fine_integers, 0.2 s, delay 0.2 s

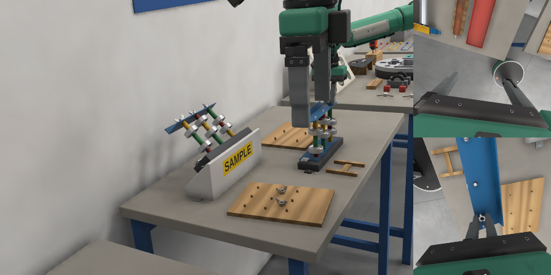R 565 -422 183, 0 0 -100, 99 -12 0, 15. L 393 578 454, 0 0 -100, 0 -100 0, 110. Base. Camera 264 1134 611, 43 -84 -32, -90 -43 -10
56532,-42229,18298,-23473,-20851,26,1484,39267,57814,45359,31415,-3,-27,11000,0,0,0

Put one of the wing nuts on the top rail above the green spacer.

56435,-42157,18606,-23468,-20852,34,4384,39181,57893,45322,31411,-3,-8,11000,2,-1,-1
